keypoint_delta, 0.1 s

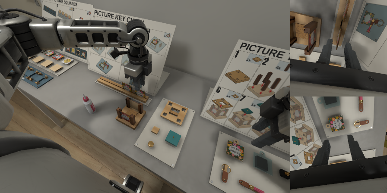R 294 320 139, -1 100 0, -49 0 -87, 40. L -22 377 376, 1 100 0, 49 0 87, 28. Base. Head 25 50. Camera 462, 0 77 64, 100 0 0

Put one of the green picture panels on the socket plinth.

R500500500 L500511500 B500500500 E500500
